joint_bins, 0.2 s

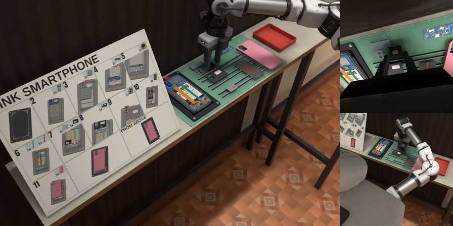R joints 33 98 -81 91 -81 98 -127, 770 122 25, 0 0 -100, 10 -100 0, 38. Torso joints 555. Base. Camera 95 782 783, 55 -40 -74, -58 -81 1

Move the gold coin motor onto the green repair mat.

126 130 131 135 131 130 126 31 128 128 128 128
